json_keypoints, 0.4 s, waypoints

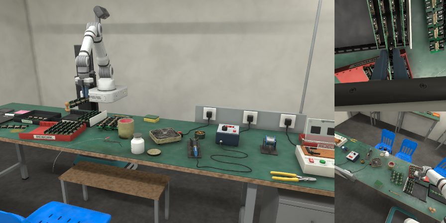R 222 -511 196, 0 -1 -100, 100 -3 0, 8. Base. Camera 1216 -1804 569, -30 91 -30, 95 31 0
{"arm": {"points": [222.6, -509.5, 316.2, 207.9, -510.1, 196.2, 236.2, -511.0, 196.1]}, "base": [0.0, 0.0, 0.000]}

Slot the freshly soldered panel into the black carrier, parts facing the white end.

{"arm": {"points": [222.5, -509.3, 316.4, 211.8, -510.2, 196.4, 232.2, -510.9, 196.4]}, "base": [-62.5, 0.0, -0.007]}
